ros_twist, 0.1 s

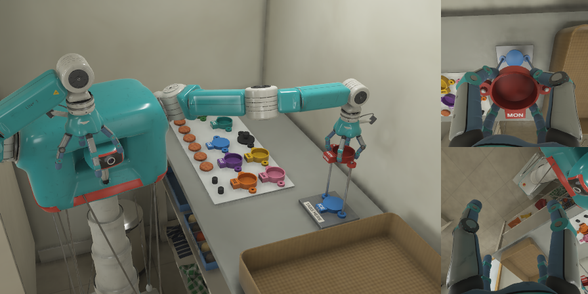R 346 -78 1313, 0 0 -100, 0 100 0, 126, tips 0 -73 123, 72 0 123, 0 72 123, -72 0 123. L 375 708 1103, -1 0 -100, 82 57 -1, 70, tips 0 41 123, 41 0 123, 0 -42 123, -42 0 123. Base. Camera 1299 -241 1925, -74 40 -54, 47 88 0

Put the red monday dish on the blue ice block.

right_twist: {linear: {x: 0.000, y: 0.000, z: 0.000}, angular: {x: 0.00, y: 0.00, z: 0.00}}
right_gripper: {position: 0.126}
right_thumb: {thumb_x: 0.000, thumb_y: 0.000, thumb_z: 0.000}
right_index: {index_x: 0.000, index_y: 0.000, index_z: 0.000}
right_middle: {middle_x: 0.000, middle_y: 0.000, middle_z: 0.000}
right_ring: {ring_x: 0.000, ring_y: 0.000, ring_z: 0.000}
left_twist: {linear: {x: 0.005, y: 0.003, z: -0.193}, angular: {x: 0.00, y: 0.00, z: 0.00}}
left_gripper: {position: 0.055}
left_thumb: {thumb_x: 0.000, thumb_y: 0.000, thumb_z: 0.000}
left_index: {index_x: 0.000, index_y: 0.000, index_z: 0.000}
left_middle: {middle_x: 0.000, middle_y: 0.000, middle_z: 0.000}
left_ring: {ring_x: 0.000, ring_y: 0.000, ring_z: 0.000}
cmd_vel: {linear: {x: 0.000, y: 0.000}, angular: {z: 0.00}}
